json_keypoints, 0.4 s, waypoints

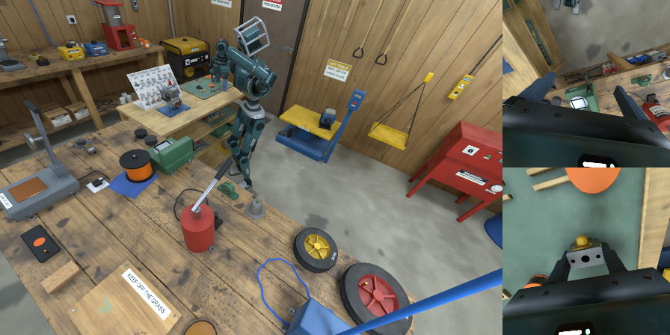R 75 -789 891, 0 0 -100, -85 -52 0, 56. L 390 357 1351, 0 0 -100, 0 100 0, 110. Base. Camera 802 1532 1887, -37 -62 -69, -90 41 12
{"right": {"points": [74.9, -789.1, 1011.0, 107.0, -769.5, 891.0, 42.5, -808.9, 891.1]}, "left": {"points": [389.4, 357.3, 1471.0, 389.8, 421.9, 1350.8, 390.1, 291.9, 1351.1]}, "base": [0.0, 0.0, 0.000]}

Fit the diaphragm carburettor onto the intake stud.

{"right": {"points": [75.6, -787.2, 1032.0, 103.1, -770.3, 912.0, 47.9, -804.1, 912.1]}, "left": {"points": [389.2, 357.2, 1471.1, 389.6, 421.9, 1350.9, 389.9, 291.9, 1351.3]}, "base": [-0.1, -0.1, 0.000]}
